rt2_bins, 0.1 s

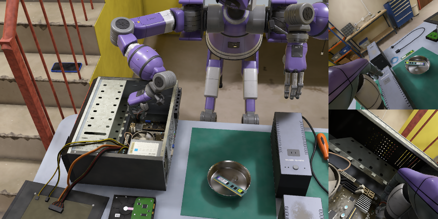R 488 -372 46, 0 -9 -100, 0 -100 9, 9, tips 15 30 124, 15 64 125, 6 43 74, -10 40 66. L 551 176 309, 0 0 -100, -100 0 0, 96, tips 15 12 123, 21 -106 124, 4 -106 125, -13 -107 122. Camera 1593 -17 1194, -70 -15 -70, -15 99 -7

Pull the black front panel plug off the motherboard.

0 128 128 125 128 128 128 230 128 128 128 128 128 128 128 128 128 128 128 128 128 128 128 128 128 128 0 128 128 128 128 128 128 128 128 128 128 128 128
